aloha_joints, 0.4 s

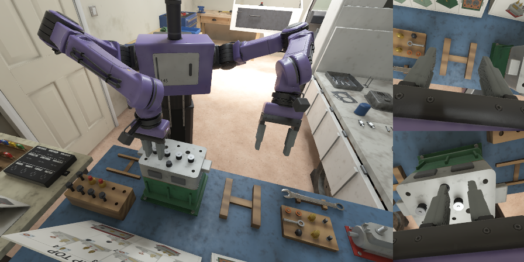R joints 127 22 53 88 100 87 49, 533 -100 280, 1 0 -100, -42 -91 -1, 31. L joints 131 49 54 95 89 70 -5, 608 234 339, 42 -19 -89, -41 -91 0, 68. Torso joints 777. Base. Camera 928 -45 701, -75 14 -65, 15 99 3
[2.292, 0.863, 0.948, 1.662, 1.558, 1.223, -0.089, 0.72, 2.218, 0.387, 0.929, 1.544, 1.752, 1.522, 0.854, 0.33, 0.777, 0.000, 0.000, 0.000]

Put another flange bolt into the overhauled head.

[2.292, 0.862, 0.948, 1.662, 1.558, 1.223, -0.089, 0.72, 2.244, 0.516, 0.878, 1.581, 1.706, 1.547, 0.417, 0.33, 0.777, 0.000, 0.000, 0.000]
